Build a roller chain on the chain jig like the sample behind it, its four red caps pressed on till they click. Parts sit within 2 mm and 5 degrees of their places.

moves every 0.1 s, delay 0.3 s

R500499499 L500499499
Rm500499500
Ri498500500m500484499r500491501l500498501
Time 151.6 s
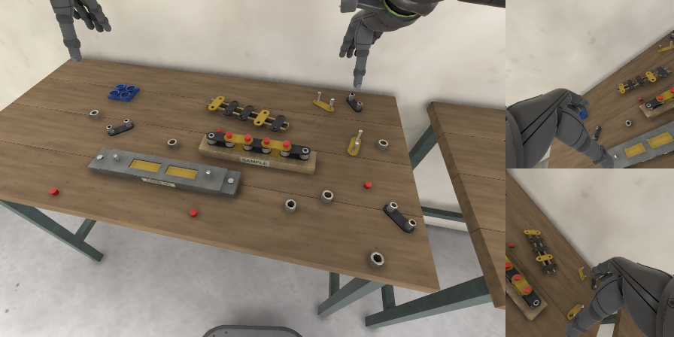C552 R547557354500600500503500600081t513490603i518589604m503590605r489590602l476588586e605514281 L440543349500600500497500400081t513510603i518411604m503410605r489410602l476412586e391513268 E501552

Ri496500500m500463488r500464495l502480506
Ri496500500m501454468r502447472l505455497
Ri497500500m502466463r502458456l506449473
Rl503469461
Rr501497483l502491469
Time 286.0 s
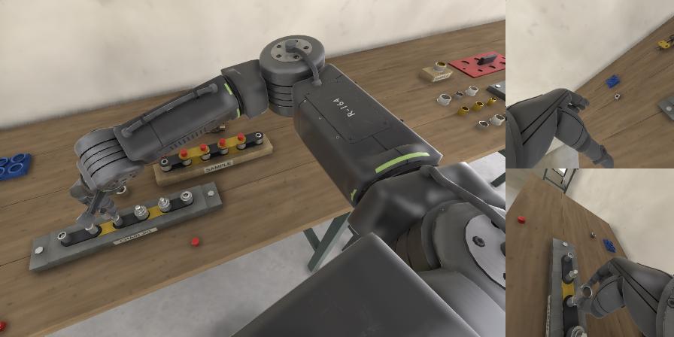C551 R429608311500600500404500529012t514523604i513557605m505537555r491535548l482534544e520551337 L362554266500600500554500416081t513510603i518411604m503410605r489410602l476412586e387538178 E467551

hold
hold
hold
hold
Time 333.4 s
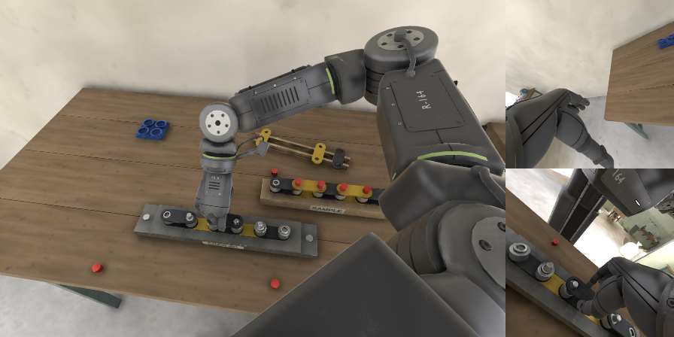C551 R489615309501600499483499401014t512521604i513557605m505538553r492536547l482535543e559549340 L362555266500600500554500416081t513510603i518411604m503410605r489410602l476412586e387538178 E467551

hold
hold
R501500500t501507499i501493498
R501501500t500502500i500498500
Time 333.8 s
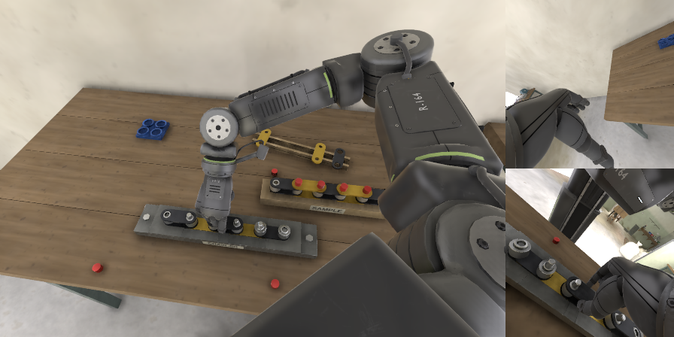C551 R489617309501600499483499401014t512521604i513557605m505538553r492536547l482535543e559550340 L362555266500600500554500416081t513510603i518411604m503410605r489410602l476412586e387538178 E467551

R501500500t500499500i500501500
Rt500499500i500501500
R501498500t500498500i500502500
R501497499t500498500i500502500
R501491499t500495500i500506500m500500501r500499501l500500501
R503484501i500505500m500499505l501498502
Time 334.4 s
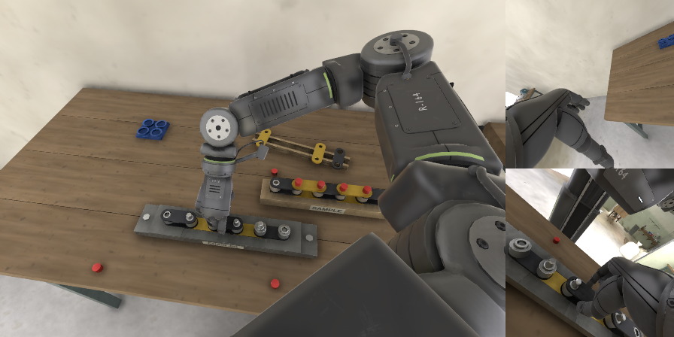C551 R489617309501600499483499401017t512519604i513559606m505538553r492536547l482535543e559550340 L362555266500600500554500416081t513510603i518411604m503410605r489410602l476412586e387538178 E467551

R512477507500503500500t501497500m500498506r500500504l500499504
R523474515500507500500m500499506r500499504l500499503
R535475523500516500500m500500505r500499506
R542479528500525500500l500500501
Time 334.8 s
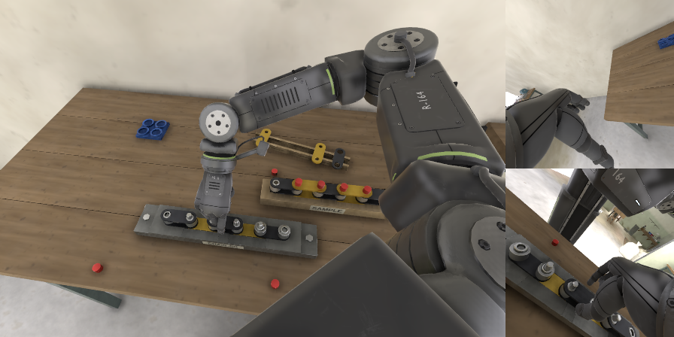C551 R490612310501600499482499402023t512515604i513565606m505537557r492535549l482533545e561548340 L362555266500600500554500416081t513510603i518411604m503410605r489410602l476412586e387538178 E467551

R547484531500532500500r500500503l500500501
R549489533500536500500r500500502l500500501
R550493534500537500500l501500501
R551496534500537500500l501500503
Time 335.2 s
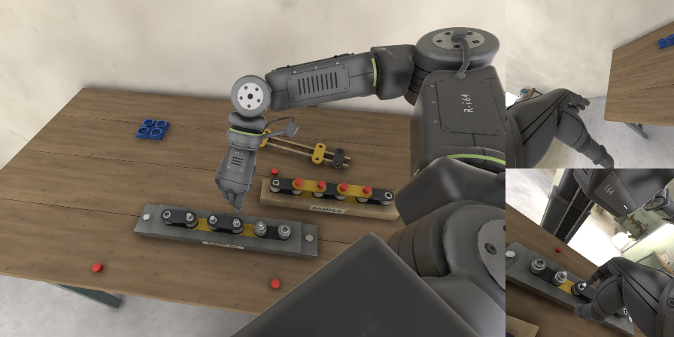C551 R502605319500600499458499409024t513515604i513565606m505537562r492534554l482533547e581547332 L362554266500600500554500416081t513510603i518411604m503410605r489410602l476412586e387538178 E467551

R551498534500537499500l500500501
R551500534501537499500l500500501
R550501534501537499500
R550501534501537499500e528512457
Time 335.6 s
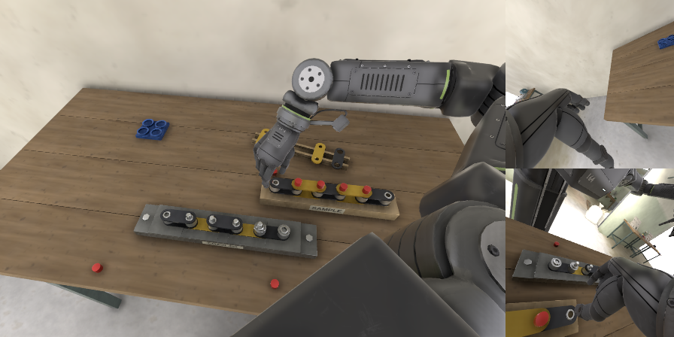C551 R517603329499600499427499432024t513514604i513565606m505537562r492534556l482533549e597549321 L362554266500600500554500416081t513510603i518411604m503410605r489410602l476412586e386538178 E467551

R550503534500537499500e523514460
R549506534500537499500
R547510533500536500500
R545515531501535499500
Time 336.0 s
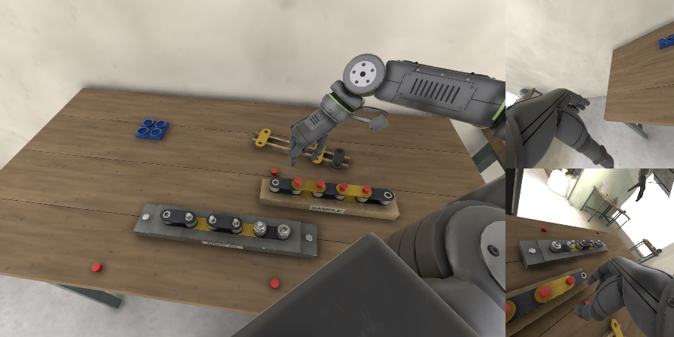C551 R536603343500600499403499476024t513514604i513565606m505537562r492534556l482533550e612554302 L362554266500600500554500416081t513510603i518411604m503410605r489410602l476412586e386538178 E467551

R542521529501533499500
R539526527501529499500
R532527522501521499500
R524525517501512499500
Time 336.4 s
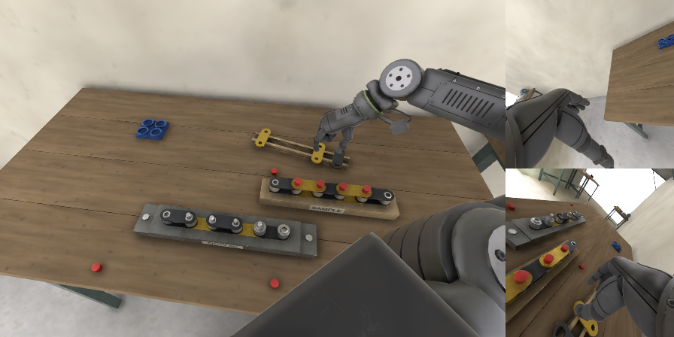C551 R550607353499600499401500513024t513514604i513565606m505537562r492534556l482533550e616556294 L361554266500600500554500416081t513510603i518411604m503410605r489410602l476412586e386538178 E467551

R515519510
R507513504501502500500
R502506501
hold
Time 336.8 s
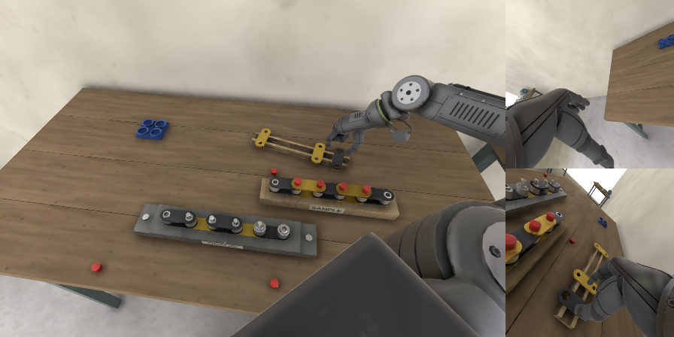C551 R561616361500600499407500536024t513514604i513565606m505537562r492534556l482533550e617556291 L361554267500600500554500416081t513510603i518411604m503410605r489410602l476412586e386538178 E467551

hold
hold
hold
hold
hold
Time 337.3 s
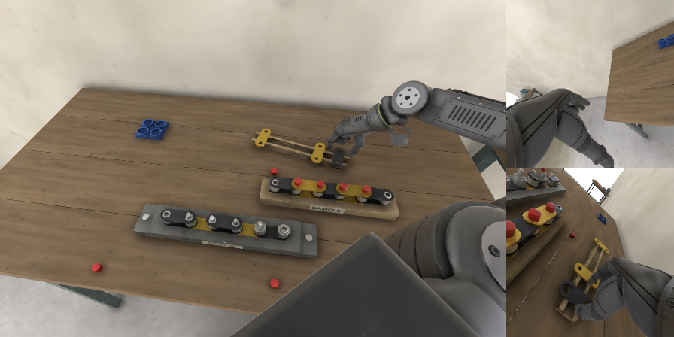C551 R562618361500600500407500537024t513514604i513565606m505537562r492534556l482533550e617556291 L361554267500600500554500416081t513510603i518411604m503410605r489410602l476412586e386538178 E467551

R499499498
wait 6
R501507499
R501513499500499500500e498504504
R501516499
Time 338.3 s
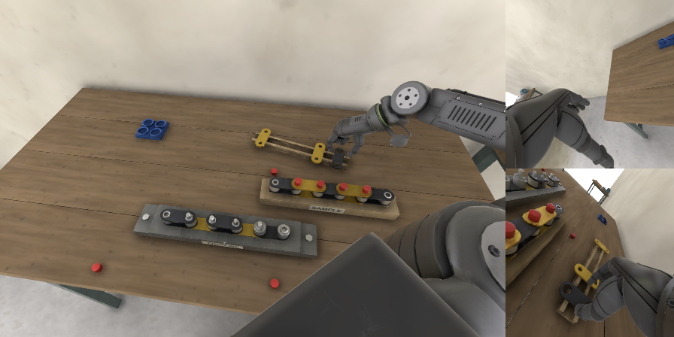C551 R562618361500600500407500537024t513514604i513565606m505537562r492534556l482533550e617556291 L361554267500600500554500416081t513510603i518411604m503410605r489410602l476412586e386538178 E467551

R501514499
hold
R500504499
hold
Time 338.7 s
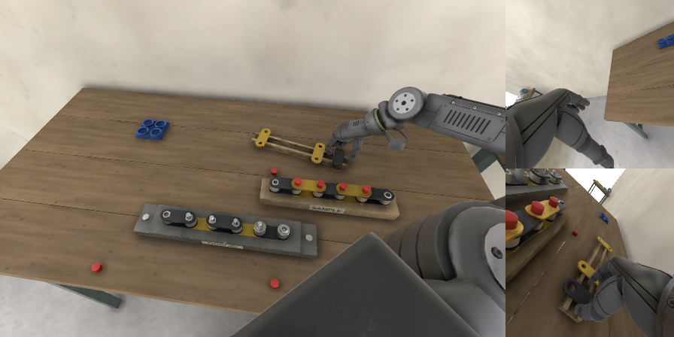C551 R562623361500600500407500536024t513514604i513565606m505537562r492534556l482533550e616557292 L361554267500600500554500416081t513510603i518411604m503410605r489410602l476412586e386538178 E467551

hold
hold
R501499499t500503500i500497500
Rt500505500i500494500
Ri500494500
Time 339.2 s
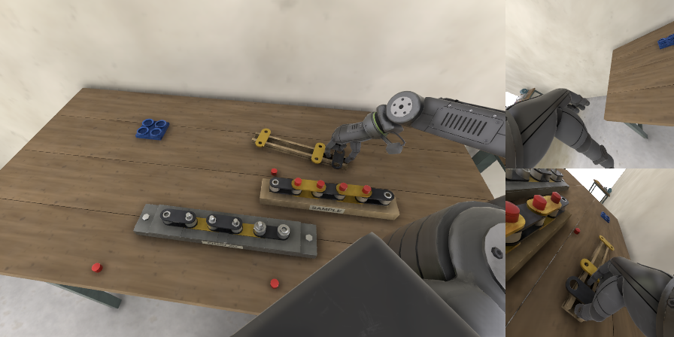C551 R562624361500600500407500536024t513514604i513565606m505537562r492534556l482533550e616557292 L361554267500600500554500416081t513510603i518411604m503410605r489410602l476412586e386538178 E467551

Rt500504500i500494500
Rt500504500i500494500
Rt500504500i500494500
Rt500502499i500496499
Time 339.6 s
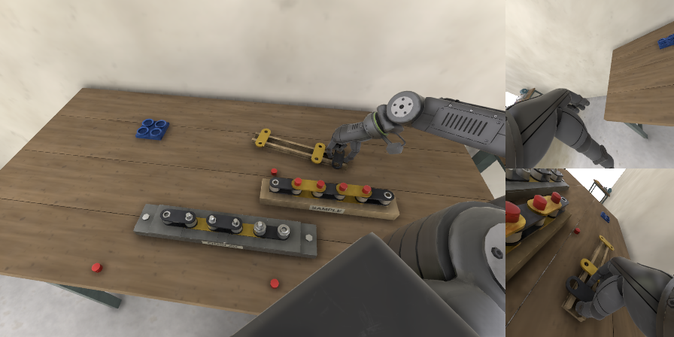C551 R562624361500600500407500536016t513519605i513559606m505537562r492534556l482533550e616557292 L361554267500600500554500416081t513510603i518411604m503410605r489410602l476412586e386538178 E467551

Rt500507498i501492497m500500498r500500498l500500499
R500499499t501510498i502491497m500500497l500500498
R498492497r500500497l501500498
R495484494500498500500m500500497l501501498
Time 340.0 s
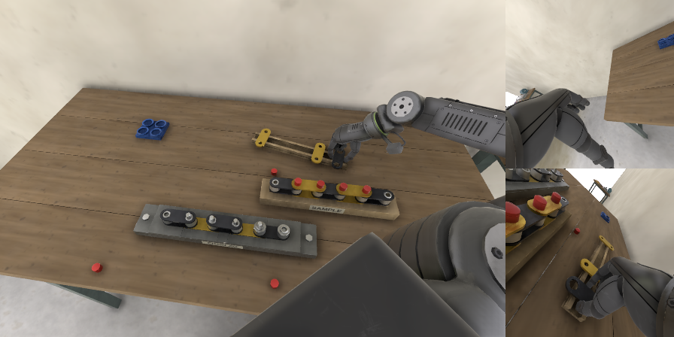C551 R562624361500600500407500536015t513519604i513556605m505537562r492534555l482533549e616557292 L361554267500600500554500416081t513510603i518411604m503410605r489410602l476412586e386538178 E467551

R489473486500490500500i501491498r500500498l501500498
R482465479500481500500m500500497r500500498l500500498
R477463474500473500500
R475465471500467500500m500500497r500500498l500500498
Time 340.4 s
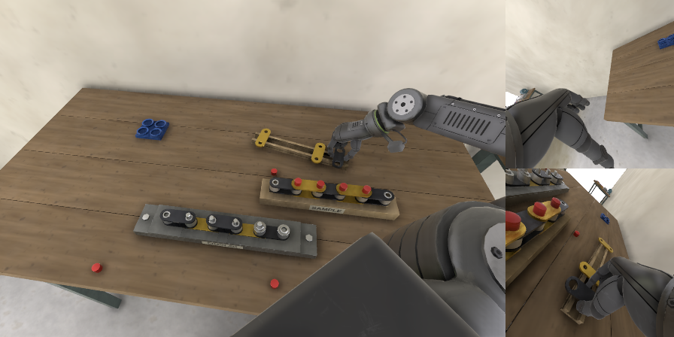C551 R560620359500600500406500533014t513520605i514556605m505537558r492534552l483534547e617557291 L361554266500600500554500416081t513510603i518411604m503410605r489410602l476412586e386538178 E467551

R472470468500463500500
R470475465499462500500m500500498r500500498
R468482462499461500500
R466488461499461500500
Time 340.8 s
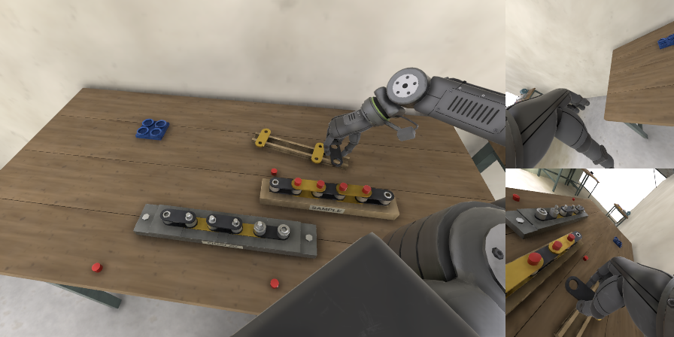C551 R552608350500600501400500498014t513520605i513556605m505537555r492534550l482533544e616556292 L361554267500600500554500416081t513510603i518411604m503410605r489410602l476412586e386538178 E467551

R465493460499461500500m500501499r499501499l500501499
R465496459499461500500
R465499459499461501500
R465501459499461501500
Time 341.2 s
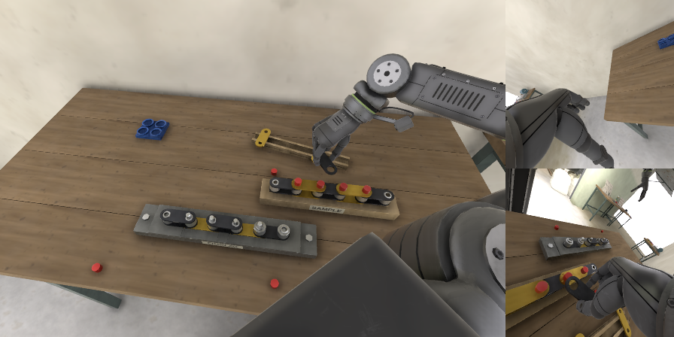C551 R542603339501600501409501459014t513520605i513556605m505537553r492534549l482533544e614555297 L361554267500600500554500416081t513510603i518411604m503410605r489410602l476412586e386538178 E467551

R465503459499461501500r500501499l500501499
R465505459499461500500e463489543
R466508459499461500500e456488545 Le500498501
R467512460499464500500e451489544
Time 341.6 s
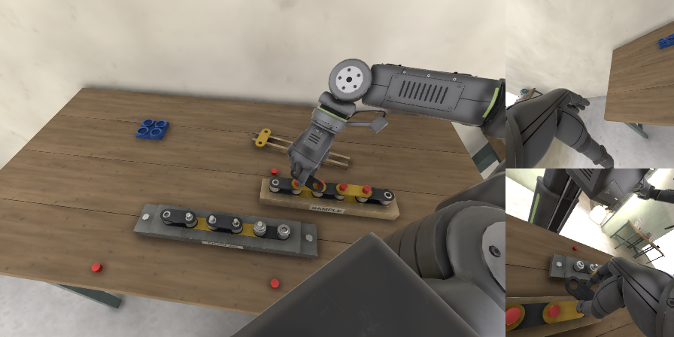C551 R529603324500600501441501419015t513520605i513556605m505538553r491535548l482535543e605551312 L362554266500600500554500416081t513510603i518411604m503410605r489410602l476412586e386538178 E467551

R471514465500472501500e455493536
R476514471500482501500e462496527
R485512481
R493510489
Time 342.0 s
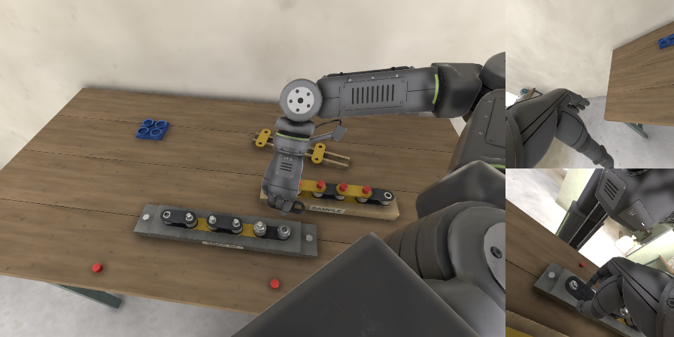C551 R518606312501600500476500403015t513520605i513556605m505538553r491535547l482535542e594549323 L362555266500600500554500416081t513510603i518411604m503410605r489410602l476412586e387538178 E467551

hold
hold
hold
hold
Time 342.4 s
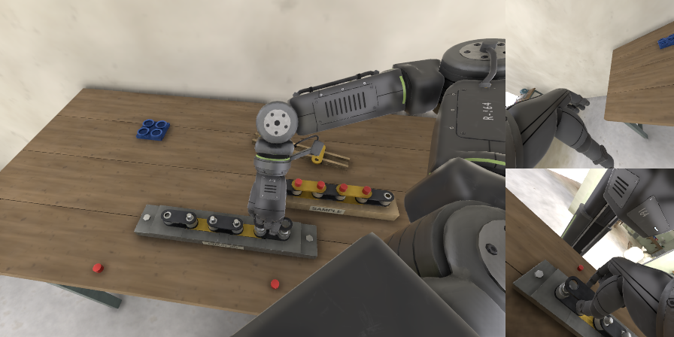C551 R513611306500600500487500401015t513520605i513556605m505538553r491535547l482535542e584548331 L362555266500600500554500416081t513510603i518411604m503410605r489410602l476412586e387538178 E467551

hold
hold
R501500500t502510498i500491498r500501500
hold
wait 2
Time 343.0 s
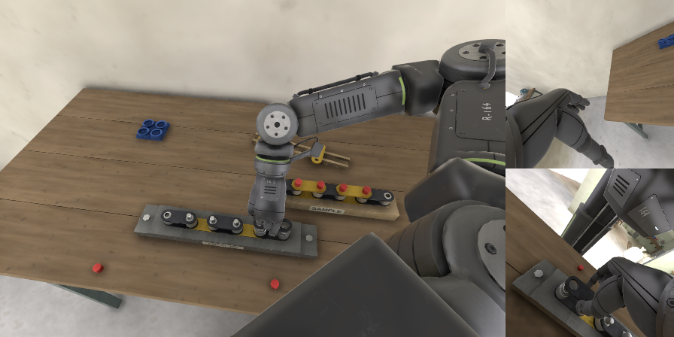C551 R513611306500600500487500401014t513520605i513556605m505538553r492536547l482535542e584549331 L362555266500600500554500416081t513510603i518411604m503410605r489410602l476412586e387538178 E467551

hold
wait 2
R501500499500497500500
R501502499500495500500t500509498
R501505499500495500500
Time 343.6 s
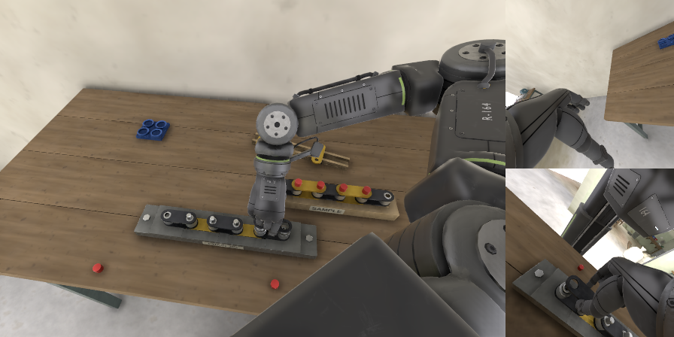C551 R513612306500600500487500401014t514520605i512557606m505538553r492536547l482535542e584549331 L362555266500600500554500416081t513510603i518411604m503410605r489410602l476412586e387538178 E467551

R501507499
R502509499
R501510500
R501510500
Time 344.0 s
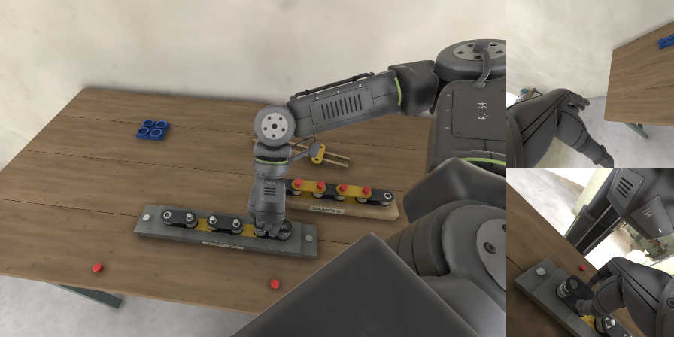C551 R513613306500600500492500400014t514520605i512557606m505538553r492536547l482535542e583549331 L362555266500600500554500416081t513510603i518411604m503410605r489410602l476412586e387538178 E467551

R501509500
R501506499t499509498
hold
hold
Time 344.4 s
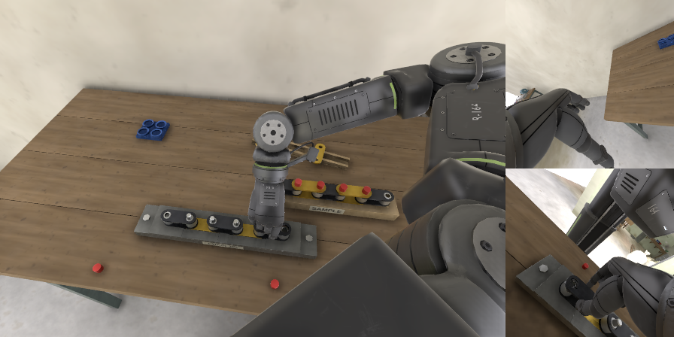C551 R513617306500600500492500400014t514520605i512557606m505538553r492536547l482535542e582550332 L362555266500600500554500416081t513510603i518411604m503410605r489410602l476412586e387538178 E467551

hold
Rt500505499i501495499
R501501500t501500500i500499500
Rt500499500i500501500
R501500500t500499500i500502500
R501498499t500498500i500502500
R500496499t500497500i500503500
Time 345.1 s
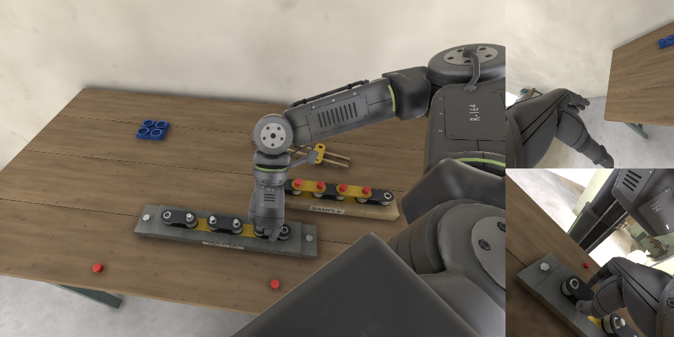C551 R513618306500600500492500400017t513519605i512558606m505538553r492536547l482535542e582551332 L362555266500600500554500416081t513510603i518411604m503410605r489410602l476412586e387538178 E467551

R501491499t499494500i500506500m500499504r500498502l500499503
R502484501500501500500t499496500m500500505r500498503
R507478510500504500500m500500505r500499506l500498505
R513475520500509500500m500500505r500499505l500499502
R519477530500519500500m500499504l500500501
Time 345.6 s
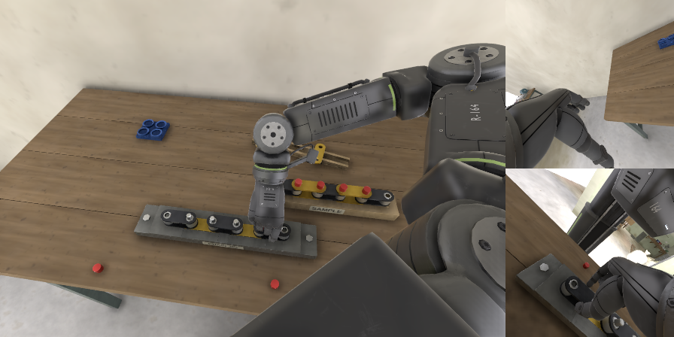C551 R513616306500600500492500400021t513516605i512562606m505537554r492536548l482535543e582550332 L362555266500600500554500416081t513510603i518411604m503410605r489410602l476412586e387538178 E467551

R522481534500528500500m500499503r500500502l501500501
R523485537500534500500
R524489537500536499500m500500501r500500501
R524492538500536499500r500500501l500500501
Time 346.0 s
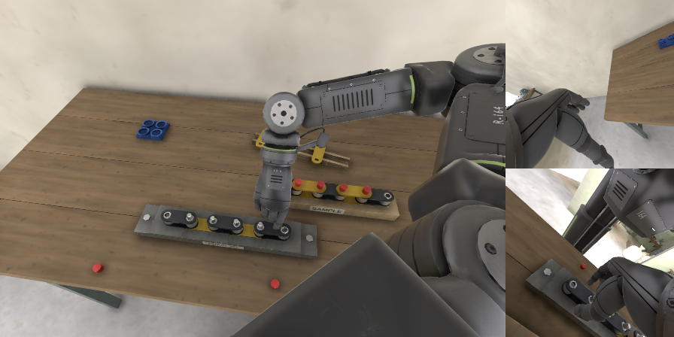C551 R518608313500600500478500403025t512514605i512565606m505537561r492534554l482533547e593549325 L362555266500600500554500416081t513510603i518411604m503410605r489410602l476412586e387538178 E467551

R524495538500536500500l500500501
R523497538500537500500l500500501
R523498538501537500500l500500501e519509473
R524500538501537500500l500500501e515509477
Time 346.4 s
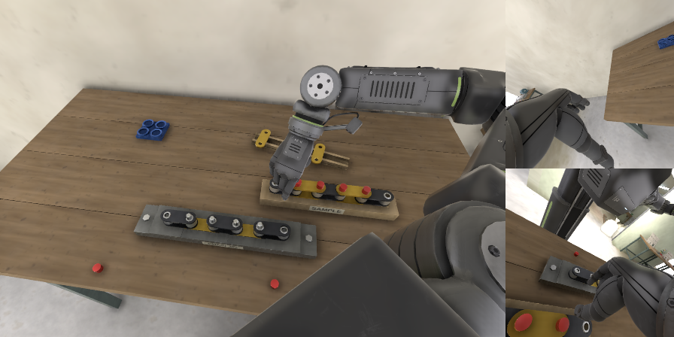C551 R524604324500600500444500417025t512513605i512565606m505536562r492534555l482533548e602551316 L362555266500600500554500416081t513510603i518411604m503410605r489410602l476412586e386538178 E467551

R524502538501536500500e513510478
R524504537501536500500
R523507536500536500500
R522512536500537499500
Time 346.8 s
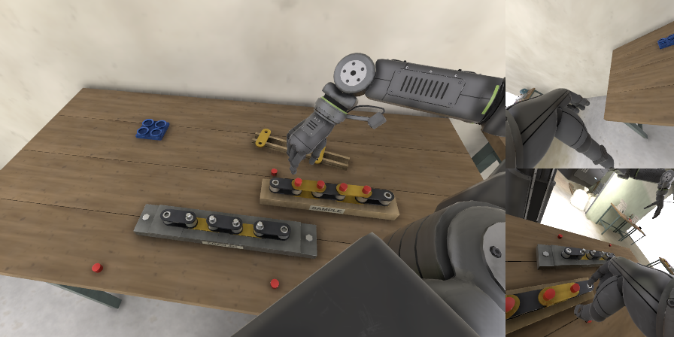C551 R532603338500600499414500450025t512513605i512565606m505536562r492534556l482533549e609552307 L362554266500600500554500416081t513510603i518411604m503410605r489410602l476412586e386538178 E467551

R522516536501537499500
R521521534501536499500
R520524532501533500500
R517525527501525500500
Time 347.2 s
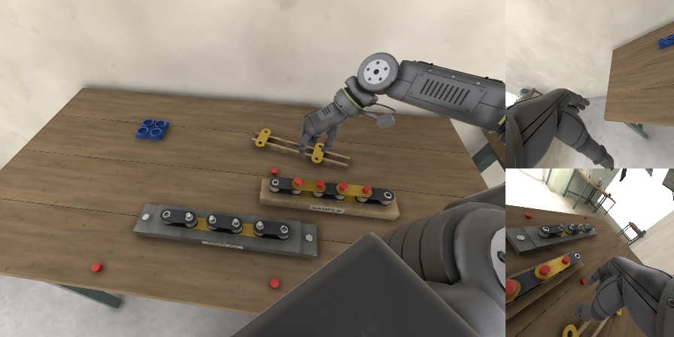C551 R541606353500600499400500496025t512513605i512565606m505536562r492534556l482533550e612555301 L362554266500600500554500416081t513510603i518411604m503410605r489410602l476412586e386538178 E467551

R514523522501516500500
R509518513
R504512507
hold
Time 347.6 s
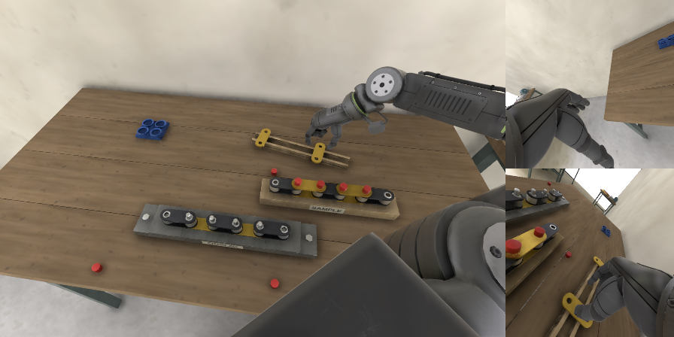C551 R548614363500600499405500532025t512513605i512565606m505536562r492534556l482533550e613555300 L362554266500600500554500416081t513510603i518411604m503410605r489410602l476412586e386538178 E467551

R500502500
hold
hold
hold
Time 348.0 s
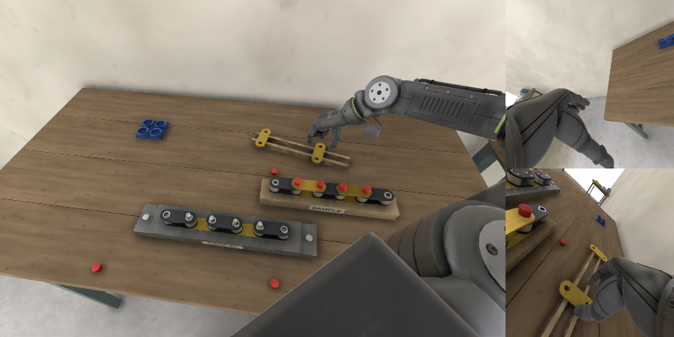C551 R549618366500600499407500536025t512513605i512565606m505536562r492534556l482533550e612554301 L362554266500600500554500416081t513510603i518411604m503410605r489410602l476412586e386538178 E467551

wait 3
R500506498
R500513498
R500516498
R501514498
R501509499
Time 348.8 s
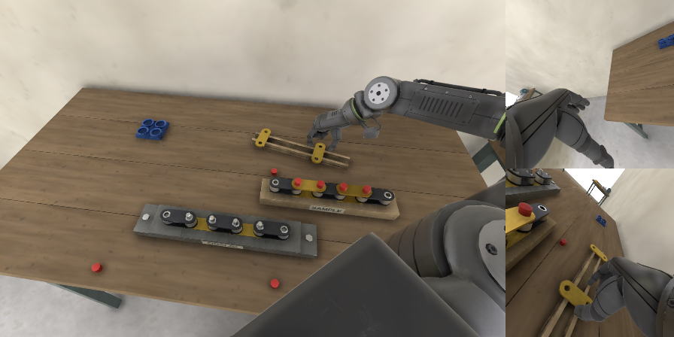C551 R549619366500600500407500536025t512513605i512565606m505536562r492534556l482533550e612554302 L362554266500600500554500416081t513510603i518411604m503410605r489410602l476412586e386538178 E467551

hold
hold
hold
Rt500503500i500495500
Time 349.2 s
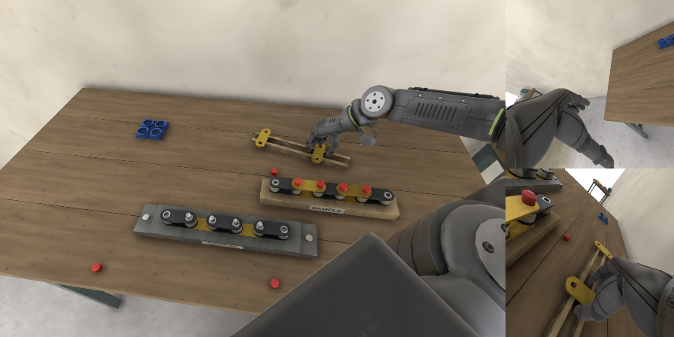C551 R549624366500600500407500536025t512513605i512565606m505536562r492534556l482533550e611554303 L362554266500600500554500416081t513510603i518411604m503410605r489410602l476412586e386538178 E467551

Rt500505500i500493500
Rt500505500i500493500
Rt500505500i500493500
Rt500505500i501493500
Rt500502500i500497500
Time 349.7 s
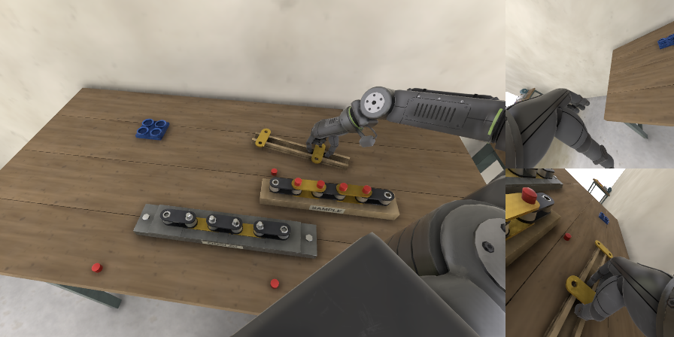C551 R549624366500600500407500536019t513517605i512560606m505536562r492534556l482533550e611554303 L362554266500600500554500416081t513510603i518411604m503410605r489410602l476412586e386538178 E467551

Rt500505499i501493498
Rt501510498i502489497m500500498r500500497l500500498
R500498499m500500497l501500498
R499493497t501512497i501489497
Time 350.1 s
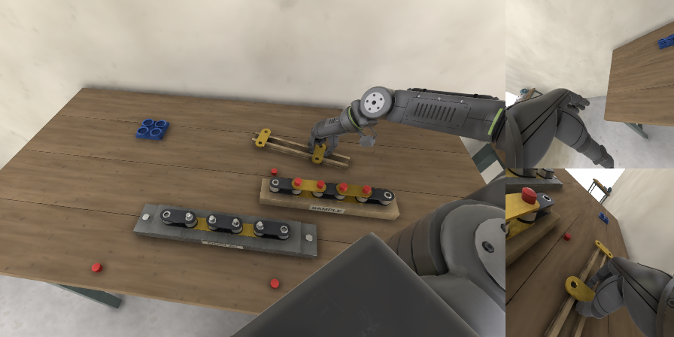C551 R549624366500600500407500536015t512519605i512556606m505536562r492534556l482533550e611554303 L362554266500600500554500416081t513510603i518411604m503410605r489410602l476412586e386538178 E467551

R497485494501499500500m500500497r500500498l501500498
R491475487501493500500t501511498r500500498
R484468480500485500500m500500497r500500498l500500498
R480465475500477500500
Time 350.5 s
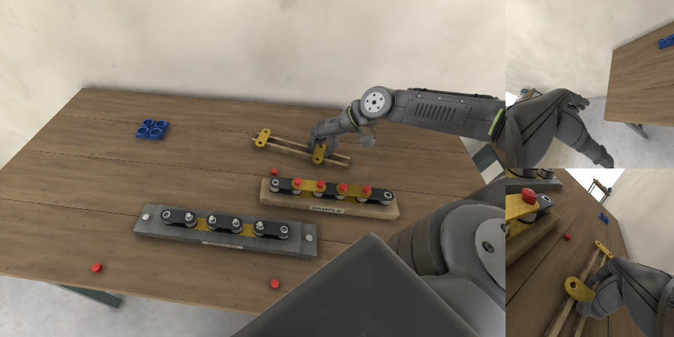C551 R549623366500600500407500536014t513519605i513555606m506536559r492534553l483533548e612554302 L362554266500600500554500416081t513510603i518411604m503410605r489410602l476412586e386538178 E467551

R478466473500471500500m500500497r500500498l500500498
R476470470499467500500
R473475467499465500500
R471481464499464500500m500501498r500501498l500501499
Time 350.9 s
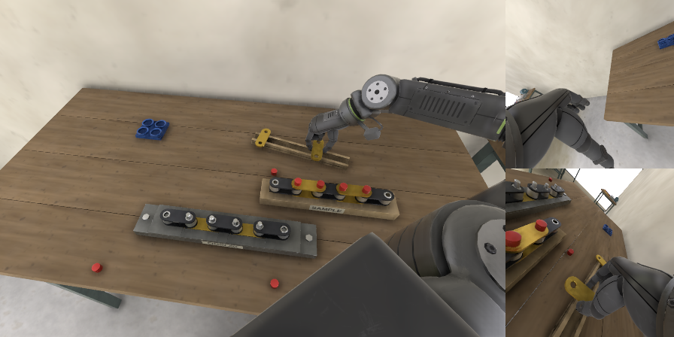C551 R544613359500600501402500519014t513519605i512555606m506537556r492534551l482533545e612554301 L362554266500600500554500416081t513510603i518411604m503410605r489410602l476412586e386538178 E467551

R470486463500464500500
R469491461499464500500
R468494461499464500500
R468497460499464500500
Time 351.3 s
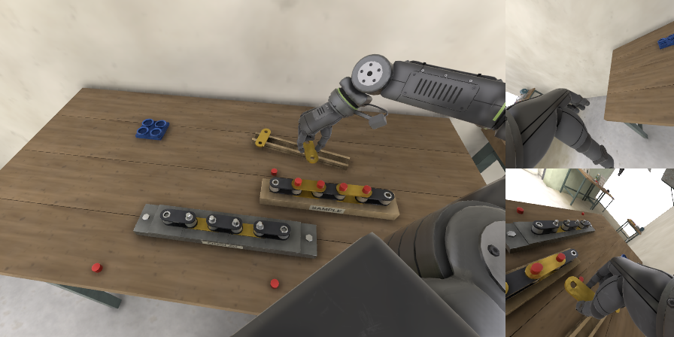C551 R534605348500600501402501478015t513519605i512555606m506537553r492534548l482534544e609552306 L362554266500600500554500416081t513510603i518411604m503410605r489410602l476412586e386538178 E467551

R468499460499464500500e473490531 Le500500501
R468501460499464500500
R469502461500464500500
R469504461499465501500
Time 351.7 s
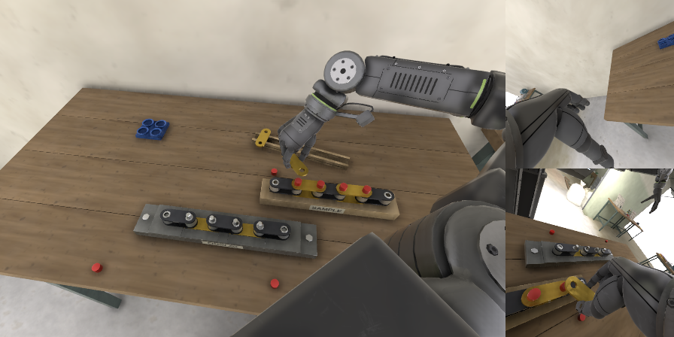C551 R524603335501600501420501440015t513519605i512555606m506538553r492535548l482534543e602550316 L362554266500600500554500416081t513510603i518411604m503410605r489410602l476412586e386538178 E467551

R469506461499465501500
R469509461499467501500e450492532
R470512462500469500500
R475513468500478500500
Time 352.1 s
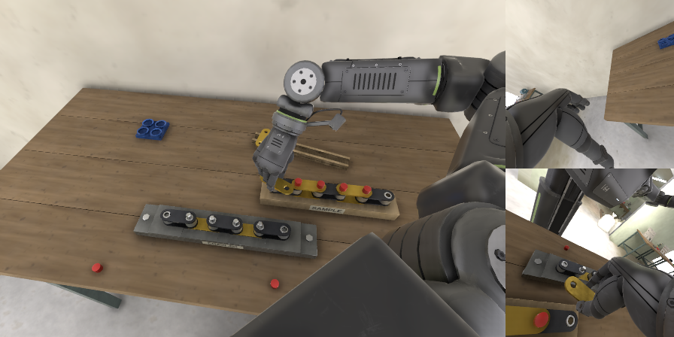C551 R513604322501600501453501412015t513519605i512555606m506538553r492535548l482534543e589547327 L362554266500600500554500416081t513510603i518411604m503410605r489410602l476412586e387538178 E467551

R481513475500487500500
R489511484
R496508492
R500505497500500501500
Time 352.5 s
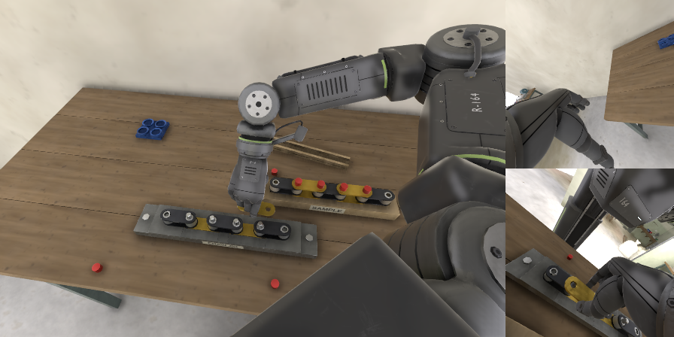C551 R503608310501600500484501401015t513519605i512555606m506538553r492535548l482534543e573546336 L362554266500600500554500416081t513510603i518411604m503410605r489410602l476412586e387538178 E467551

hold
hold
hold
hold
